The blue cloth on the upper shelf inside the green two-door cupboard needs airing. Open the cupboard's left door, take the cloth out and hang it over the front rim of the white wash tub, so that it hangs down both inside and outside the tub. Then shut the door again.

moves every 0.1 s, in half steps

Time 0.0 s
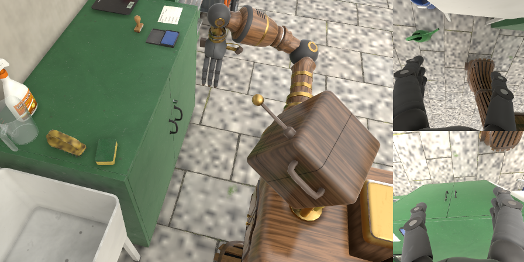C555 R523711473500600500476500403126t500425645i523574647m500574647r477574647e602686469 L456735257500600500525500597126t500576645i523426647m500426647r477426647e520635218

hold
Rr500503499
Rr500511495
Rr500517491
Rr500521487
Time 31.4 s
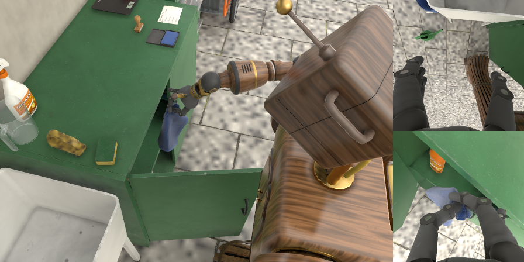C555 R483750456439578510462460584003t500496641i523492638m500517647r477586642e604695461 L456689257500600500525500597126t500576645i523426647m500426647r477426647e521590218

R500460500e501458501 L501460501e500460500
R500462500e500460500 L500460500e500460500
R501462499e501462499 L500462500e499462499
R501460499e500458500 L501460499e500460500
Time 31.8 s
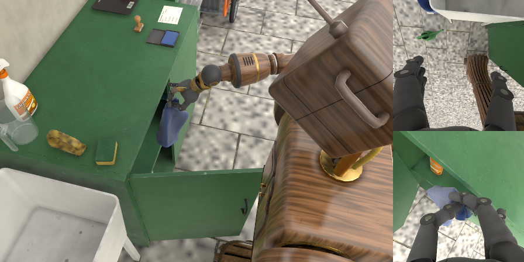C555 R483741456438578510462460584003t500496641i523492638m500517647r477586642e604687461 L456680257500600500525500597126t500576645i523426647m500426647r477426647e521581218

R500460500e500458500 L501460499e500460500
R500462500e500462500 L500462500e500462500
R500466500e500468497 L500466500e497464500
R500474500e501480490 L500474500e494466497
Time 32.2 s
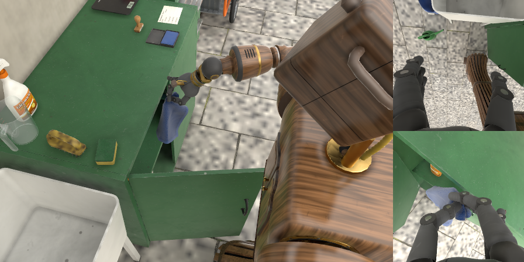C555 R483733456439578510462460584003t500496641i523492638m500517647r477586642e604679461 L456672257500600500525500597126t500576645i523426647m500426647r477426647e521573218

R500482500e501488493 L501484501e494478497
Re501492499 L500492500e499490499
L501496499
hold
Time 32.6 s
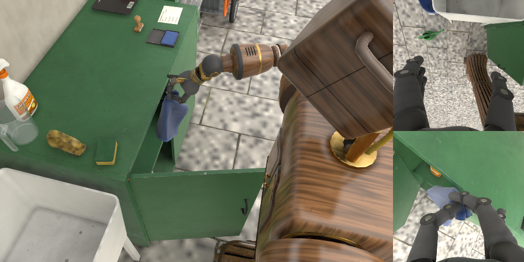C555 R483731456439578510462460584003t500496641i523492638m500517647r477586642e604677459 L456670257500600500525500597126t500576645i523426647m500426647r477426647e520570218

hold
hold
hold
hold
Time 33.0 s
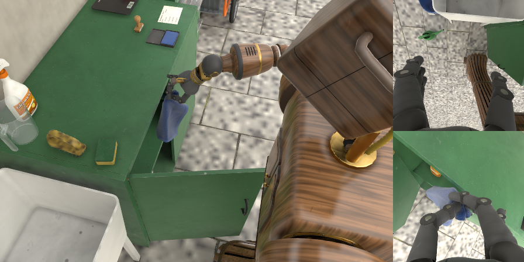C555 R483731456439578510462460584003t500496641i523492638m500517647r477586642e604677459 L456670257500600500525500597126t500576645i523426647m500426647r477426647e520570217

hold
hold
hold
hold
R497486483499492501500
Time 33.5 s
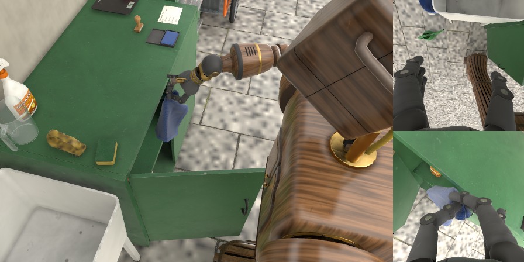C555 R483731456439578510462460584003t500496641i523492638m500517647r477586642e604677459 L456670257500600500525500597126t500576645i523426647m500426647r477426647e520570217

R491474463500484503500
R489462445499476504500
R487452430497468506500
R488444420497464506500
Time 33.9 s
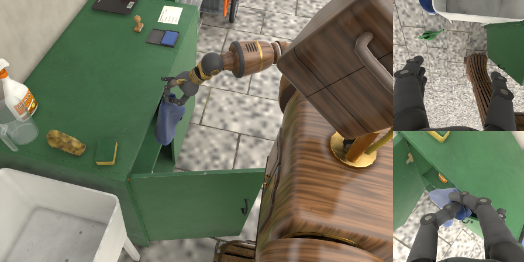C555 R481723444435576498450459576003t500497641i523492638m500517647r477586642e603675461 L456670257500600500525500597126t500576645i523426647m500426647r477426647e520570218

R488442414496462504500t500518489
R489440415496462504500
R489440418496462507500
R490440424495462509500
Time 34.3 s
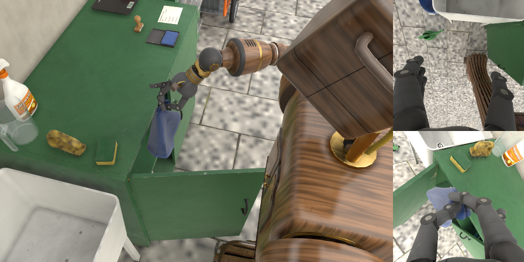C555 R478710425436573478432458560003t500497641i523492638m500517648r477586642e598680460 L456670257500600500525500597126t500576645i523426647m500426647r477426647e520570218

R488442428495462511500
R488444428495464514500
R487450430492466514500
R487456427492466514500
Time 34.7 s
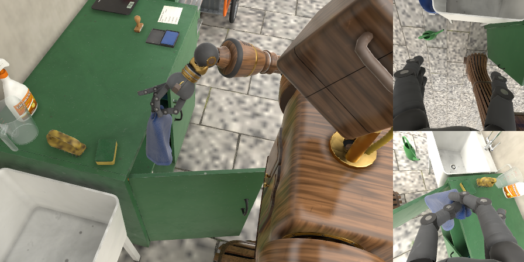C555 R476699411437567460423454544003t500497641i523492638m500517648r477586642e589691454 L456670257500600500525500597126t500576645i523426647m500426647r477426647e520570218

R485462423491466516500
R485472417491464516500
R485482414492464514500m500471487
R485492411490466513500
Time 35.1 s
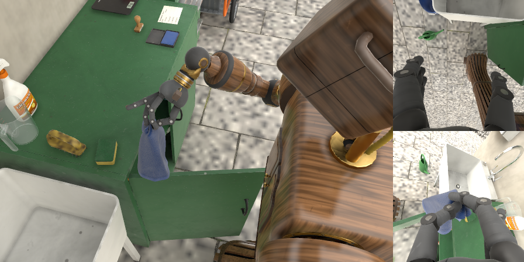C555 R472691390445555437419446523003t500497641i523492638m500517648r477586642e574709436 L456670257500600500525500597126t500576645i523426647m500426647r477426647e520570218

R484500410492466512500
R481508410493466510500
R479518409493464510500
R474536412493464510500
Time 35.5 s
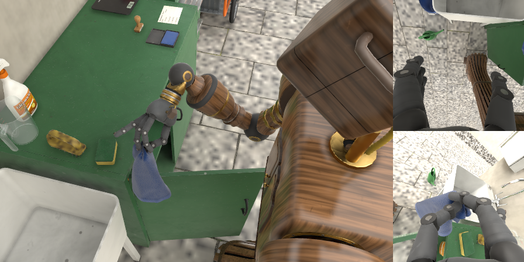C555 R469693372457548423420441508002t500497641i523492638m500517648r477586642e558720407 L456670257500600500525500597126t500576645i523426647m500426647r477426647e520570218

R470550419493466513500
R467568430493470513500
R470582441495474511500
R475592451497478511500
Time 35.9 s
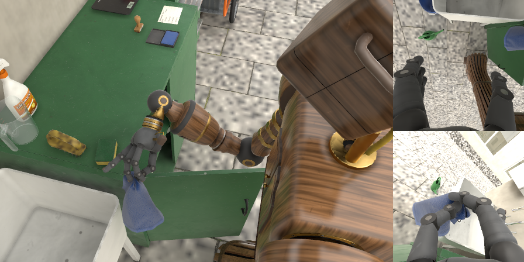C555 R462708353476539411427433490002t500497641i523492638m500517648r477586642e551721385 L456670257500600500525500597126t500576645i523426647m500426647r477426647e520570218

R476596458499482510500
R469592465499488507500
R461586471497496503500
R454580476497500500500
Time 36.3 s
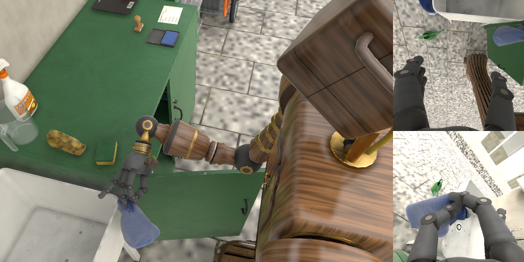C555 R456726345482536409431429485002t500497641i523492638m500517648r477586642e548720379 L456670257500600500525500597126t500576645i523426647m500426647r477426647e520570217

R450574474499500501500
R444564477499502501500
R437552482500504500500
R435538485503508500500
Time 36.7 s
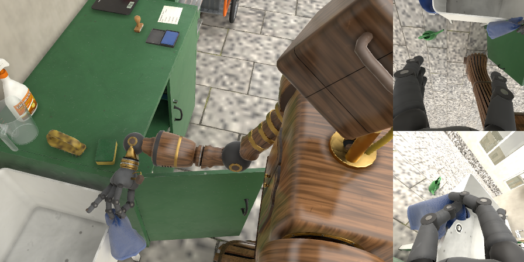C555 R442743340482534408431428487002t500498641i523492638m500517648r477586642e537715379 L456670257500600500525500597126t500576645i523426647m500426647r477426647e520570217

R433528489503510500500
R435520496506512500500
R439514500507516498500
R445514503507518498500
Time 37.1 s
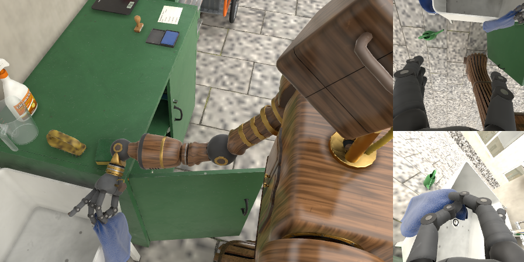C555 R429748338475537410430429490002t500498641i523492638m500518648r477586642e526707380 L456670257500600500525500597126t500576645i523426647m500426647r477426647e520570217

R449516504507518498500
R460520504508518497500
R469522504510518498500
R477522503508516497500m500470487
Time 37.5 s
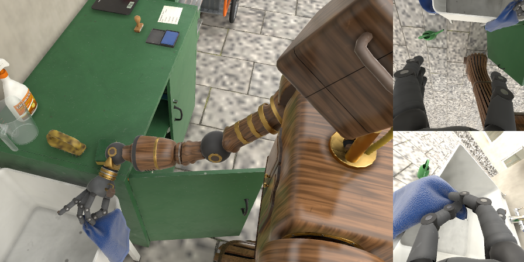C555 R418753339463543417428431497002t500498641i523492638m500518648r477586642e521704380 L456670257500600500525500597126t500576645i523426647m500426647r477426647e520570218

R482524502510514496500
R484522502508514497500
R487518502506512497500i500499500
R494512503504508498500
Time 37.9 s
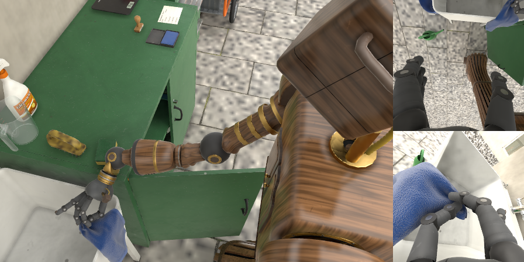C555 R414758340456548424426433500002t500498641i523491638m500518648r477586642e521703379 L456670257500600500525500597126t500576645i523426647m500426647r477426647e520570218

R499502501
hold
hold
hold
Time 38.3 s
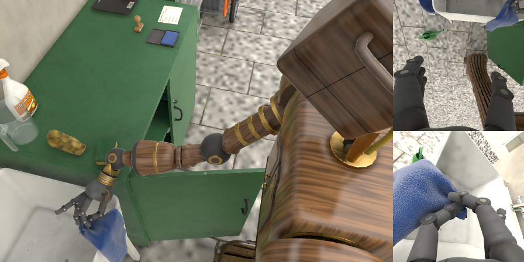C555 R414759340455549425426433501002t500498641i523491638m500518648r477586642e521704378 L456670257500600500525500597126t500576645i523426647m500426647r477426647e520570218

hold
hold
hold
hold
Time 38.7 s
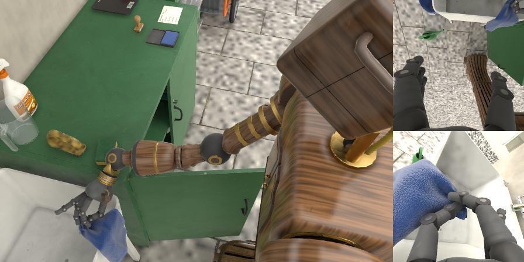C555 R414759340455549425426433501002t500498641i523491638m500518648r477586642e521704378 L456670257500600500525500597126t500576645i523426647m500426647r477426647e520570218

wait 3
R500500500r500503498
R500502500t500509495i500507503m500478491r500504497
R500504500t500493501i500520507m500492496r500511492
Rt500481504i500525508m500502498
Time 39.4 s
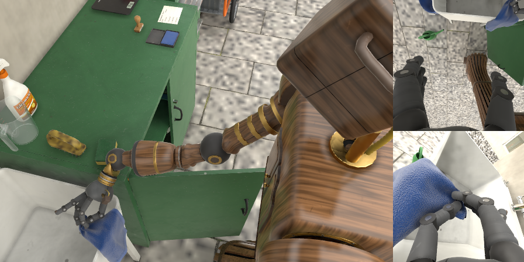C555 R414759340455549425426433501005t500495641i523501642m500517648r477590639e521703378 L456670257500600500525500597126t500576645i523426647m500426647r477426647e520570218

Rt500479504i500524506m500504498r500516488
Rt500480503m500505499r500511491
Rt500490501
Rt500497500m500501500r500502498
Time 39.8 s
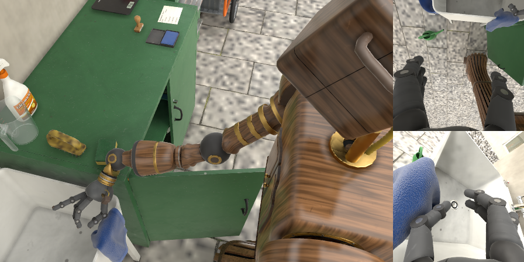C555 R414759340455549425426433501028t500476645i523520647m500521646r477602630e521703378 L456670257500600500525500597126t500576645i523426647m500426647r477426647e520570218

Rt500501500
Rt500502500
hold
hold
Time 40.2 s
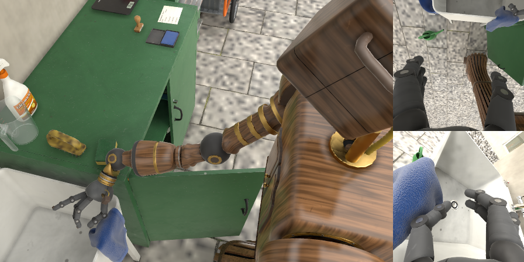C555 R414759340455549425426433501027t500477645i523521647m500521646r477602629e521703378 L456670257500600500525500597126t500576645i523426647m500426647r477426647e520570218

hold
hold
hold
hold
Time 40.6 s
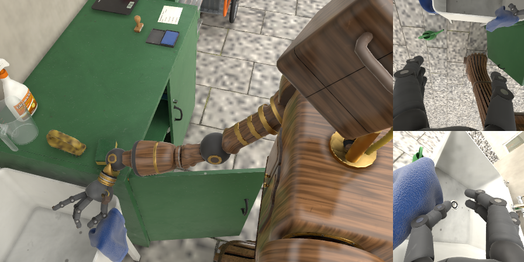C555 R414759340455549425426433501026t500477645i523521647m500521646r477602629e521703378 L456670257500600500525500597126t500576645i523426647m500426647r477426647e520570218

hold
hold
hold
hold
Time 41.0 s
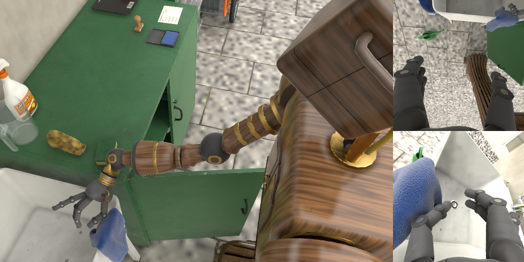C555 R414759340455549425426433501026t500477645i523521647m500521646r477602629e521703378 L456670257500600500525500597126t500576645i523426647m500426647r477426647e520570218

hold
hold
hold
hold
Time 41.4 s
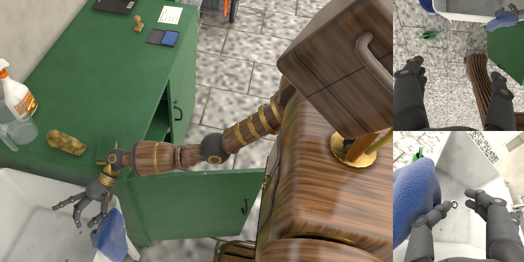C555 R414759340455549425426433501026t500477645i523521647m500521646r477602629e521703378 L456670257500600500525500597126t500576645i523426647m500426647r477426647e520570218

hold
R496478504
R493454510t500495500i500505500m500505500
R502438516497498500500t500487500i500513500m500513500
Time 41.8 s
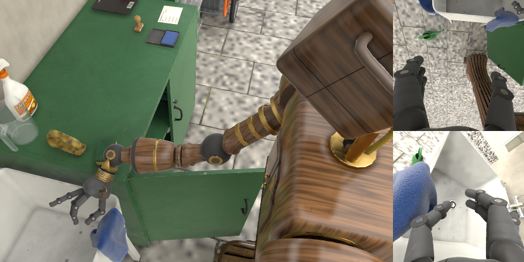C555 R413753341455549425426433501030t500475645i523523647m500523646r477602629e522704378 L456670257500600500525500597126t500576645i523426647m500426647r477426647e520570218

R519430518492494500500t500479500i500521500m500521500
R547432520486488503500t500477500i500523500m500522500
R575436519483482506500m500516500
R591444520486480506500
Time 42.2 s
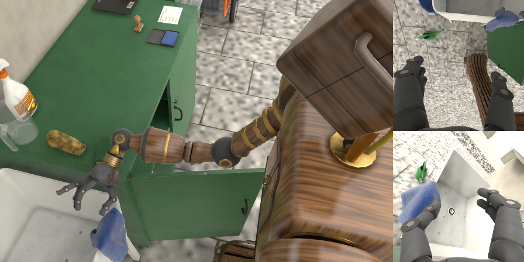C555 R425738346462540417428431500075t500454645i523546647m500546647r477602629e530711380 L456670257500600500525500597126t500576645i523426647m500426647r477426647e520570218

R597450523489480506500
R600458526492480509500
R600466529496480510500
R601474533500482508500
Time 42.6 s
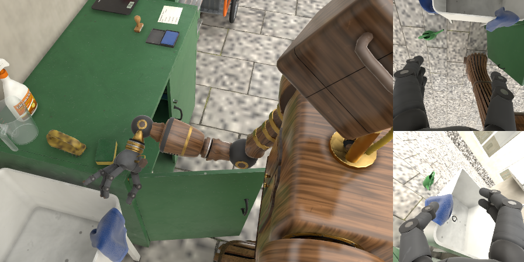C555 R447729351471535411433426493079t500451645i523548647m500548646r477602629e545719383 L456670257500600500525500597126t500576645i523426647m500426647r477426647e520570218

R601480538504484507500
R602490544509486508500
R599500547513486510500
R596510550520488511500
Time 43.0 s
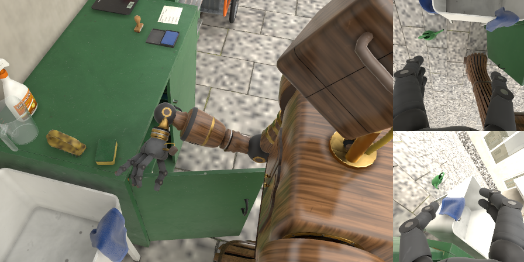C555 R469728361477542412439423479079t500451645i523548647m500548646r477602629e561724392 L456670257500600500525500597126t500576645i523426647m500426647r477426647e520570218

R589516551527488512500
R579518545530484512500
R570518534529480511500
R571514524528476508500
